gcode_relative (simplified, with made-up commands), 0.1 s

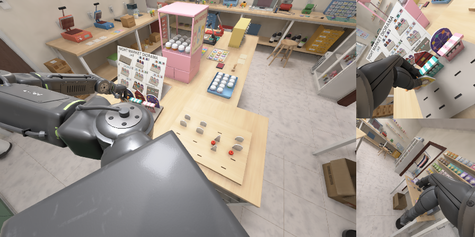R 479 -350 1312, 39 0 -92, 92 0 39, 81, tips 13 -10 103, 18 89 104, 3 90 105, -11 90 102, -24 88 86. L 105 672 976, -7 12 -99, -81 -58 -1, 0, tips 12 -31 105, 20 -42 106, 5 -45 105, -8 -35 50, -17 -34 46. Base. Head 57 54. Camera 90 62 1473, 32 50 -80, 84 -55 0

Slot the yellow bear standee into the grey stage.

T1 G91 G1 X-0.1 Y0.4 Z0.2
T2 G91 G1 X-1.8 Y2.1 Z-12.7 A0.0 B-0.1 C1.0 S0.0
